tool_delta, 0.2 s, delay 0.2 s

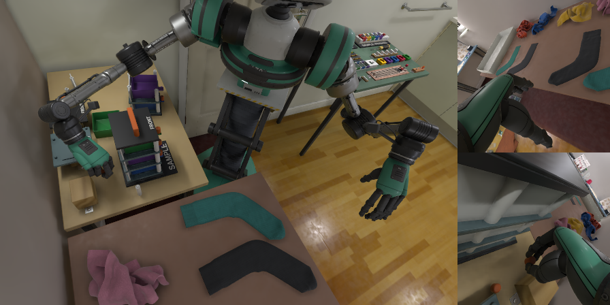R -280 713 394, -4 100 -9, 88 -1 -48, 7, tips 15 34 124, 24 56 125, 6 57 125, -10 41 57, -22 42 52. L 503 554 299, 0 100 0, 32 0 95, 96, tips 15 12 123, 21 -106 124, 4 -106 126, -13 -107 122, -28 -104 102. Base. Camera 1599, 15 80 58, 98 -18 0

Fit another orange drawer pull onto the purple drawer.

R534435447496495513493t501514495i498493497m500493497r500501499l500500499 L500500500t500500500m500500500 B500500500
